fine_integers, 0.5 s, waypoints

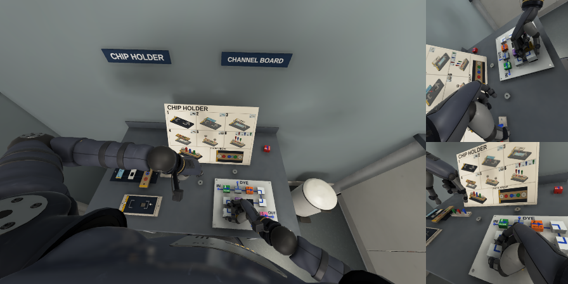R 245 -22 40, -19 72 -67, 98 15 -12, 13, tips 15 28 124, 16 67 125, 6 45 63, -10 43 56, -22 42 51. L 319 159 131, -5 29 -96, -57 78 27, 47, tips 15 -4 124, 15 -89 125, 6 -44 74, -10 -41 66, -22 -39 60. Base. Head 12 54. Camera 120 15 699, 57 12 -81, 21 -98 0
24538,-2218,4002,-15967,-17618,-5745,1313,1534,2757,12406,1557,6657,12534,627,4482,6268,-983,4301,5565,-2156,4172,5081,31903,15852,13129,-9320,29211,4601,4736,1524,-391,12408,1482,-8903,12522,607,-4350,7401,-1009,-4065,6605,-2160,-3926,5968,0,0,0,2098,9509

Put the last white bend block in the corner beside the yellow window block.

24695,-2393,3186,-16153,-17992,-5837,0,1729,4864,11731,1851,4557,11834,628,4434,6293,-1006,4243,5586,-2117,4109,5122,31931,15829,13122,-9320,29216,4604,4727,1521,-402,12410,1471,-8925,12492,605,-4351,7411,-1012,-4074,6571,-2150,-3941,5945,-9,2,8,2044,9344
